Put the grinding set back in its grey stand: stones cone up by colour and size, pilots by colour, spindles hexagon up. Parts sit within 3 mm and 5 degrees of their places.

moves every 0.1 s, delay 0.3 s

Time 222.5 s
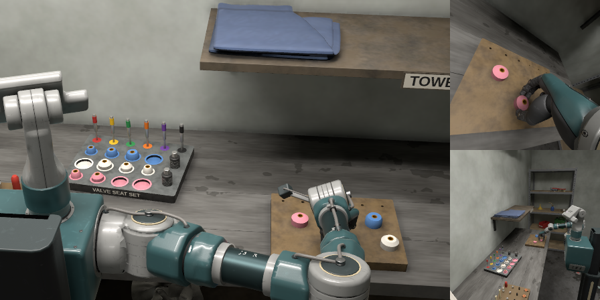C535 R562764529500600505545496589032t515523625i524569626m506569626r490540566l478539559e543700424

Rm500494498r500500497
Rt502517496i499491498m500493498r500500497l500500498
Rr500500497l500500498
Rr500500497l500500498
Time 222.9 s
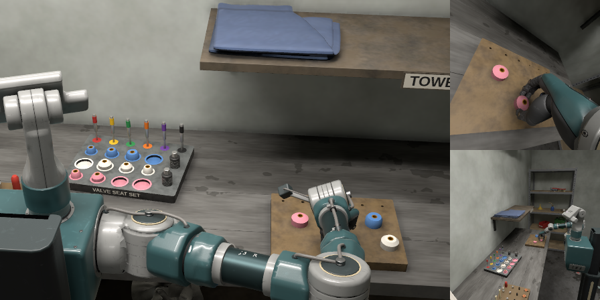C535 R562764529500600505545496589029t515524624i524567625m506568625r490540563l479539557e543700424

R498498500r500500497l500501498
R495489501
R490480504500498500500r500501498l500501498
R475478510500495500500e502504503
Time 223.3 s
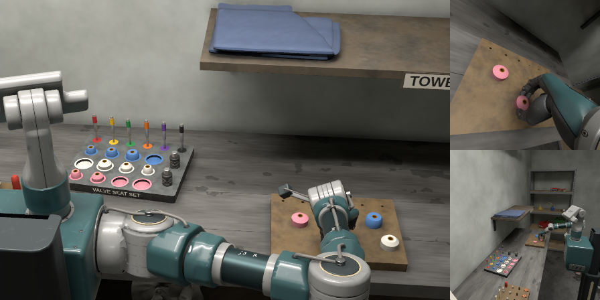C535 R562764529500600505545496589029t515524624i524567625m507568625r490540560l479540554e543700424

R461483517500493500500e505505510
R451490522500491500500t502516496m499494498r499501499l500501499e508506518
R448496523500490500500
R447497523500490500500
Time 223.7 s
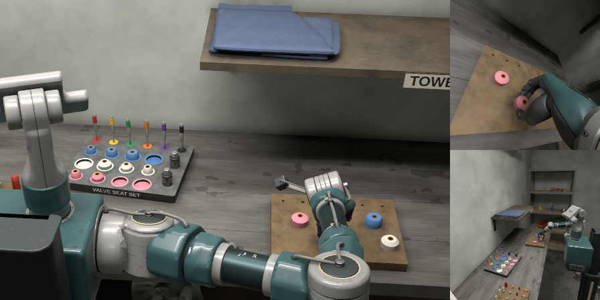C535 R556757532500600505541495591029t515524624i524567625m507568625r491541557l478541552e544701425

R447499522500490500500r500502499
R447499522500490500500
R446499522500490500500
R446498523500489500500
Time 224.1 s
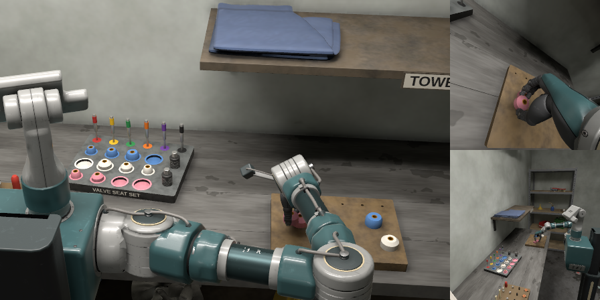C535 R535755541500600505528496596029t515524624i524567625m506568625r490541557l478542551e548703437

R447498523500489500500
R447498523500490501500
R446498522501490501500
R446498522501490500500
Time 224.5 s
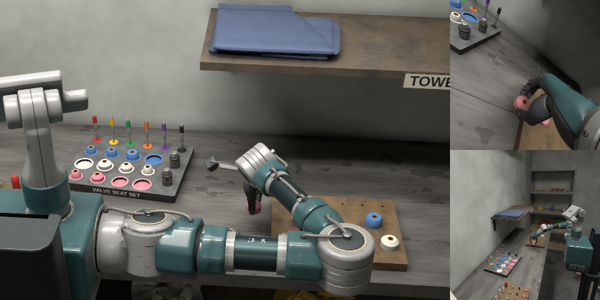C535 R514754551500600504513496599029t515524624i524567625m506568625r490543556l478542551e551707454

R447498522500490500500e492509552
R447498522500490500500e488505553
R447498522500490500500e484505552
R447498521500490500500e480507551
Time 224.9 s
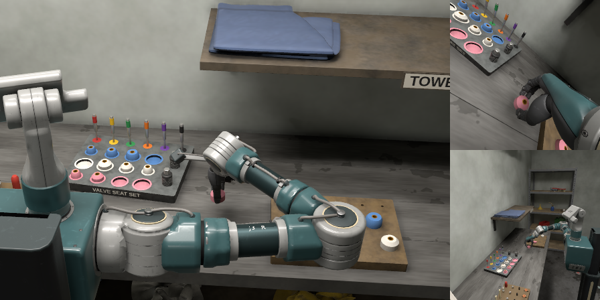C535 R492754561499600504499496600029t515524624i524567625m506568625r490543556l478542551e549711476

R447498522500490500500e476507550
R447499522501490500500e474506547
R447498522501489500500e472504544
R447498521500489500500e469503542
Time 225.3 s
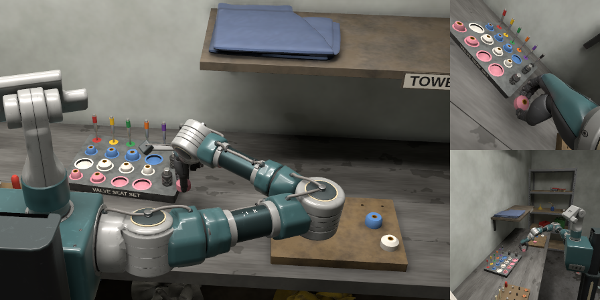C535 R471753570499600503485497599029t515524624i524567625m506568625r490543556l478542551e541714498

R448499521500490500500e466502540
R451505520501491500500
R456510518501492501500
R469516511500494501500
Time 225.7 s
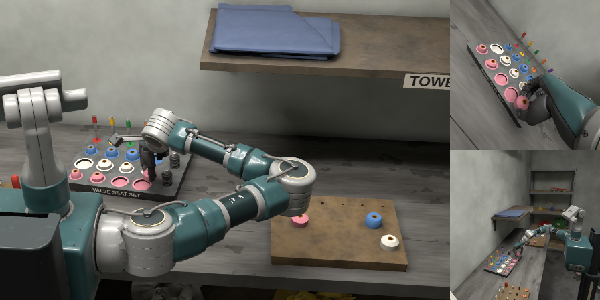C535 R449753580499600503470497595029t515524624i524567625m506568625r490543556l478542551e528715516

R483518505
R494512501
R498504500501500500500
hold
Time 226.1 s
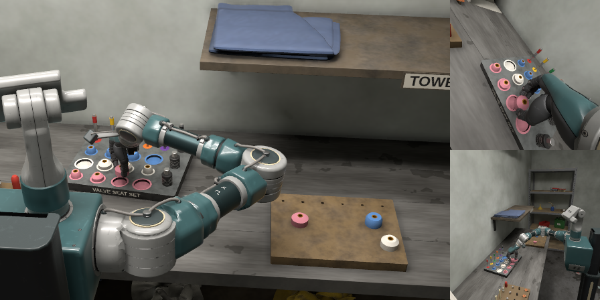C535 R434758587498600503461497592029t515524624i524567625m506568625r490543556l478542551e519719525

hold
R499500499
hold
R500500498
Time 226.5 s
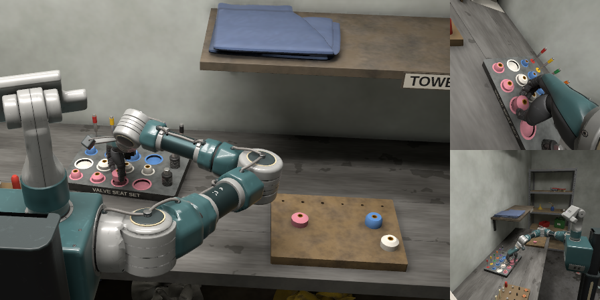C535 R433760587498600503461496592029t515524624i524567625m506568625r490543556l478542551e518719525

hold
hold
hold
R499502499t501516496i498491498m501495499
R500505499
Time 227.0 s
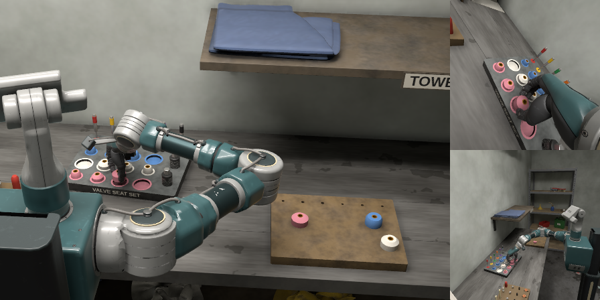C535 R434760587498600504461496592029t515524624i524567625m506568625r490543556l478542551e519719525

R500506499
R499506499t501515496m500494498
R499505499
R499505499t501514497
R499503499t501513497
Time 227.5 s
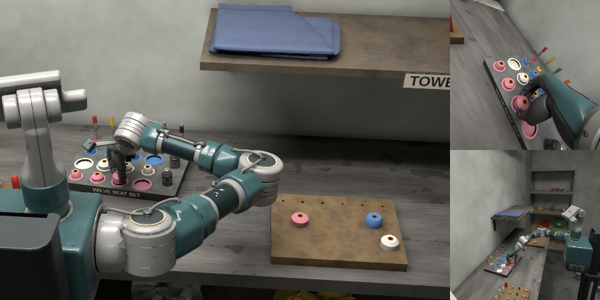C535 R434762587498600504461496592029t515524624i524568626m507569625r490543556l478542551e519721524

R499501499
Rm500495499
hold
Rt501510498i499493498m500496499
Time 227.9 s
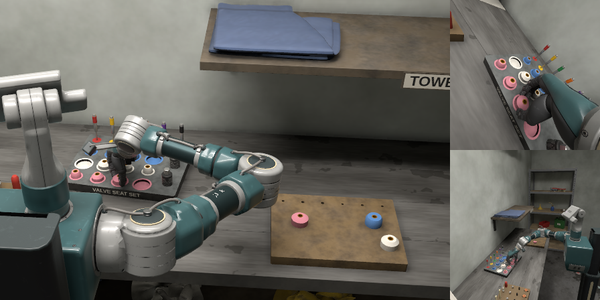C535 R434764587498600503461496592029t515524624i524568626m507569625r490543556l478542551e519721524

R499500499t500503499i500498499m500498499
Rt500499500i500501500m500500499
R499501499t500499500i500501500m500501500
Rt500498500i500502500m500502500
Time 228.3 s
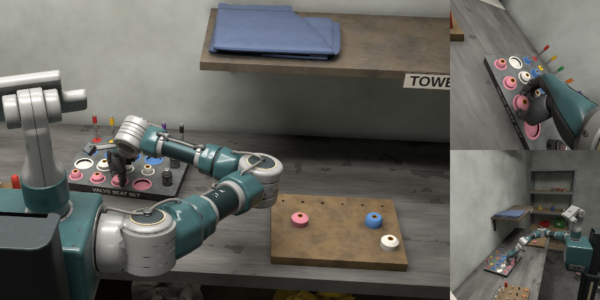C535 R434764587498600503461496592030t515524624i524568626m507569626r490543556l478542551e519721524

Rt500498500i500502500m500503500
R499500499t500494500i500507500m500506500r500499501l500499501
Rt500490500i499508500m500507500r500499502l500500503
R499499499t500490501r500498506l501498505
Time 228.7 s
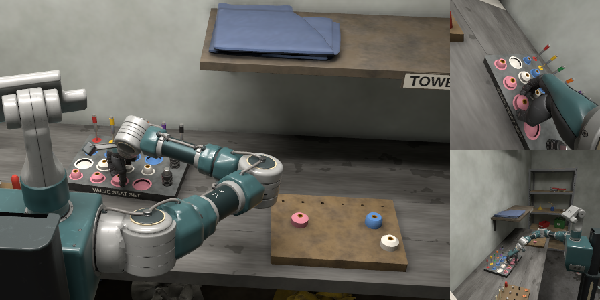C535 R434764587498600503461496592033t515523624i524570626m507571625r490543556l478542551e519722524

R499498499t501492501r500499504l500499503
R500495499t501495500r500497504l501498504
R503488497500501500500t500502500r500498503
R509482493500502500500t500504500r500499503l501499503
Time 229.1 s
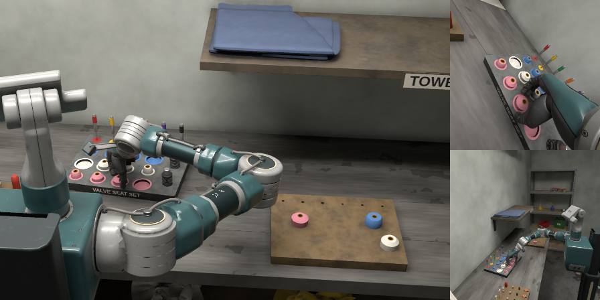C535 R434764587498600503461496592050t515514624i523578626m507578625r490541560l478540555e519721524

R523482485500505500500e521488484
R537486477500508500500t500503500r500501501
R545491472500510499500r500501501l500500501
R547495471500510499500r500501501
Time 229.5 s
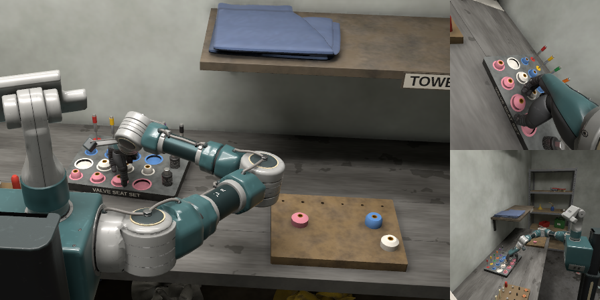C535 R435760586498600503462496592050t515513624i523578626m507578625r490539564l479539558e520720523

R548497471500510500500r500501501
R549498471500510500500r500500501
R549498472499510500500
R549498474499511499500
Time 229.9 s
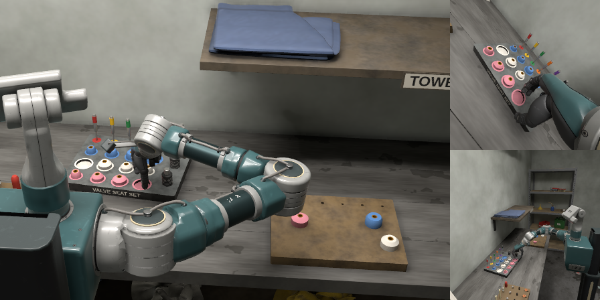C535 R455756574499600504475496597048t515516625i523578626m507578625r490540565l479539560e537716505

R550498477499511499500
R551497478500510499500
R553497480500510500500
R554497482500511500500
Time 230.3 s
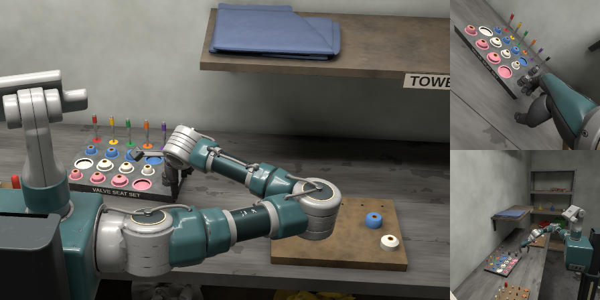C535 R476755563499600504490496599048t515516624i523578626m507578625r490540566l479539560e547713484

R554498485500511500500
R554498487500510499500
R554497489500510499500
R555497491500511500500
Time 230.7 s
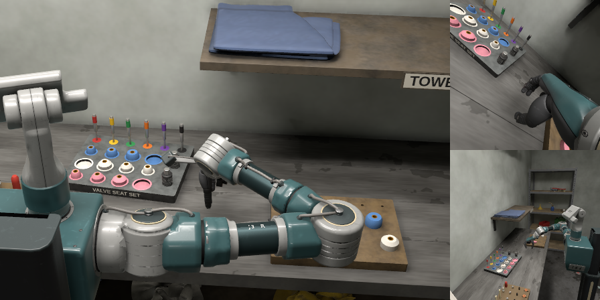C535 R498754555499600504505496600048t515516624i523578626m507578625r490540566l479539560e551709462

R555497492500511500500e498495469
R555497492500510500500e496498475
R553497493500510499500
R550498493500510499500
